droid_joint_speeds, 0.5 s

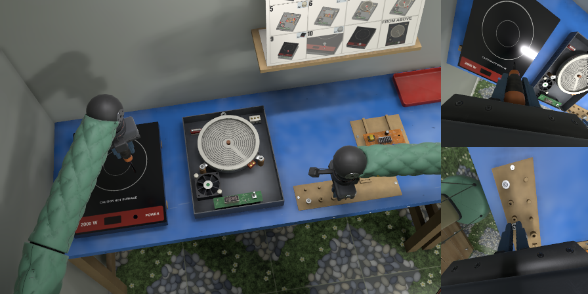R joints 52 43 -78 125 -121 93 -6, 551 -106 61, 0 0 -100, 99 -12 0, 8. L joints 62 63 -60 100 78 -97 41, 770 470 246, 0 0 -100, 15 -99 0, 29. Torso joints 768. Base. Camera 105 317 1415, 46 -8 -89, -26 -96 -5

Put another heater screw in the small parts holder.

[-0.02, 0.00, -0.02, -0.02, -0.03, -0.03, -0.01, 0.95, 0.00, 0.00, 0.00, 0.00, 0.00, 0.00, 0.00, 1.00, 0.000, 0.000, 0.000, 0.000]
